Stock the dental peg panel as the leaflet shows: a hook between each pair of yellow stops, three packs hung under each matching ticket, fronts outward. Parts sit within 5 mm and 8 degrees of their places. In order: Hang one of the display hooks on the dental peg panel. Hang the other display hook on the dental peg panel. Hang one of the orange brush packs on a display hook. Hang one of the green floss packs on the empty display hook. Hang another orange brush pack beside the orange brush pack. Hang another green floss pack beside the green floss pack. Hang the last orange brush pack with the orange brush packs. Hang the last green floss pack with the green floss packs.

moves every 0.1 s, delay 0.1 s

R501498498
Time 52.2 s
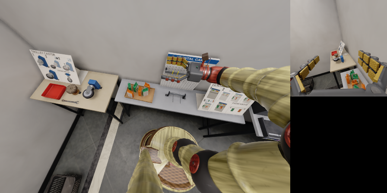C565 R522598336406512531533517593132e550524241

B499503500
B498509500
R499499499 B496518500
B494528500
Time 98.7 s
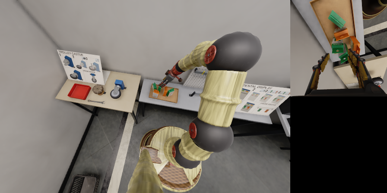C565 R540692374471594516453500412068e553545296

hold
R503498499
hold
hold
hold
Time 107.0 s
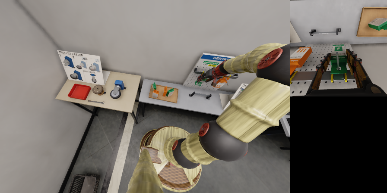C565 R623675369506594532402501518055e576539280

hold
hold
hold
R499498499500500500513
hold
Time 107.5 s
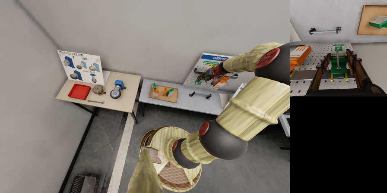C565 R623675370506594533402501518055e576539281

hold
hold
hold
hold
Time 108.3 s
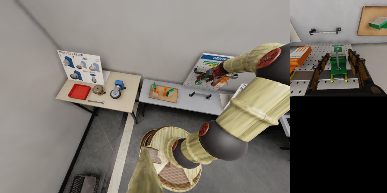C565 R622675366506594533402501518068e575538277

R485500457499495500500
R480501465497490500500
R475504479496483500500
R469507491494477500500
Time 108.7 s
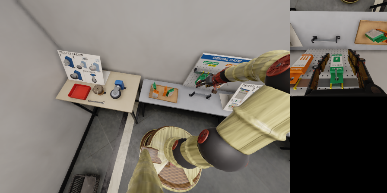C565 R616676353504595531400501508068e571534271

R466508499493473500500
R464507504493470499500
R464507507494469499500
R464506508495469499500
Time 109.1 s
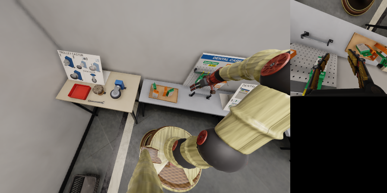C565 R603679352494597522405501470068e569536275

R463507508497470499500
R464507509499469500500
R464507508500469501500
R464507508501469502500
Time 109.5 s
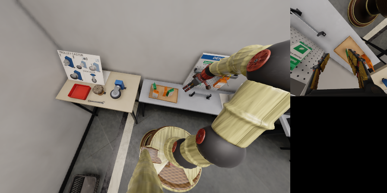C565 R588682356488598514426501433068e567538281

R464507509502470502500
R464508509502469503500
R464509508502471504500
R466512507502474504500
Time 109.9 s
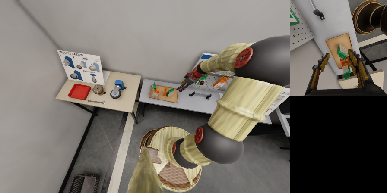C565 R574686360480598509461500408068e564541287

R472514505501481503500
R481514503501490502500
R490511501
R497505499
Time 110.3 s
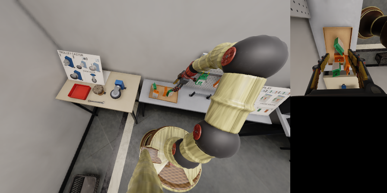C565 R564692362476597504483500401068e563545292

Re502501510
R501498499500500500500
R501499499
hold
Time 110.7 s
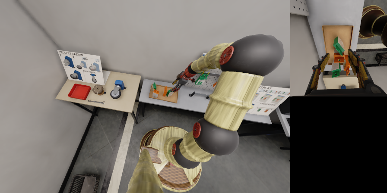C565 R563693362476597505483500401068e563545294

hold
hold
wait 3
R502498499
hold
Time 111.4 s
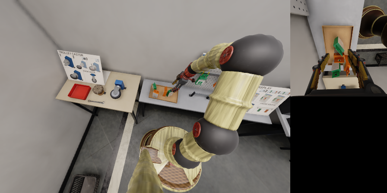C565 R563693362476597505483500401068e563545293

hold
hold
R496505499
R491513500500499501500
R485524501
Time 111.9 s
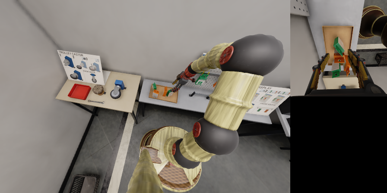C565 R562695362476597505483500401068e563546295

R482530503
R481532503
R483529502
R487521501
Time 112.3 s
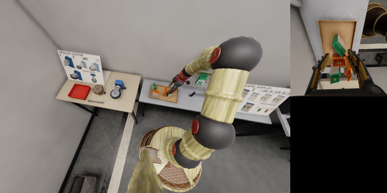C565 R556707363475597504484500401068e561553303

R491514499
R496506499
R499502499
hold
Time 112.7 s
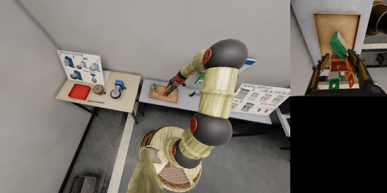C565 R552713364475597504484500401068e560556306

hold
hold
R500498499501500500486
Re502501507
hold
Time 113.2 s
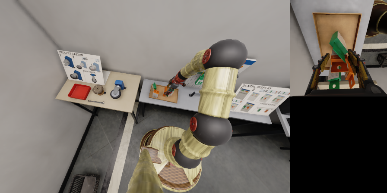C565 R552713364475597505484501401068e560556306

hold
hold
hold
hold
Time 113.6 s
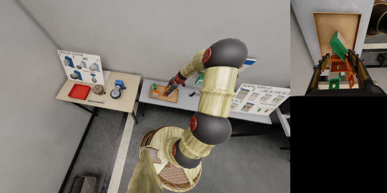C565 R552713364475597505484501401058e560556306

hold
R501494497500500500497
R500486493
R499474487500500500496
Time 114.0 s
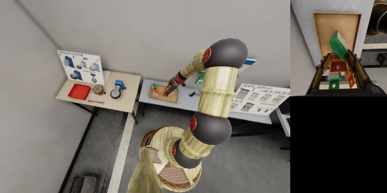C565 R552712363475597505484501401055e560554304

R498463479500500500508
R501458474500502500500
R506459470499504501500
R515465467499508501500
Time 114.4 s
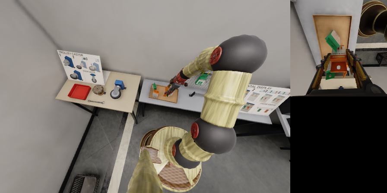C565 R552698356476597506482502402054e558543290

R524471463499512501500
R531478459499515500500
R536483457499517500500
R539487456499518500500
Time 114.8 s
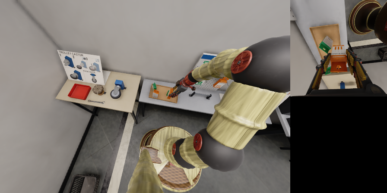C565 R561687341476596510465501406055e560534273

R540490457499519500500
R542492458498520499500
R544492461498521499500
R548492465499521499500
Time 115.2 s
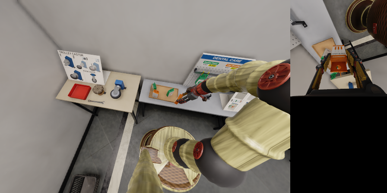C565 R577683325479596516442501419055e562531260

R550492469499522499500
R553492474498523499500
R555492480498524499500
R557492488499524499500
